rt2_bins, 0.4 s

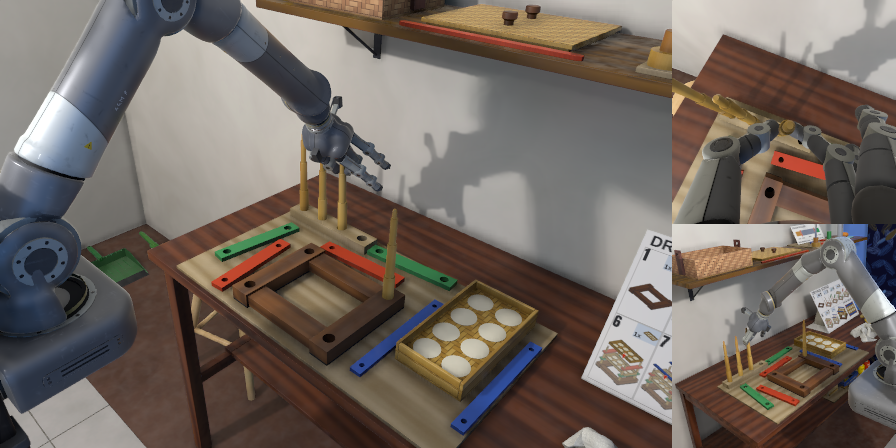R 786 44 207, 55 11 -83, 27 -96 6, 9, tips 0 -18 176, 30 101 174, 0 14 178, -30 101 174. Camera -133 -742 786, 64 56 -52, 66 -75 2

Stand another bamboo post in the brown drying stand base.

0 128 128 143 128 128 128 255 128 128 128 128 126 129 128 128 128 128 126 129
